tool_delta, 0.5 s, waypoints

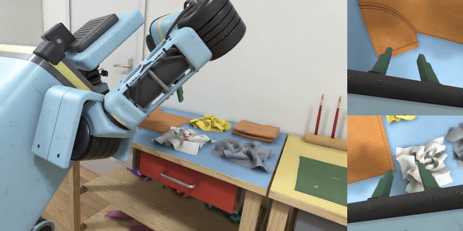R 11 115 780, 29 87 40, 81 0 -58, 53. L -301 214 919, 20 93 32, 85 0 -53, 53. Base. Camera 1058, 2 23 97, 100 -9 0

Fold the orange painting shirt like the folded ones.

R473427573503501496484 L482466512500514500484 B500500500
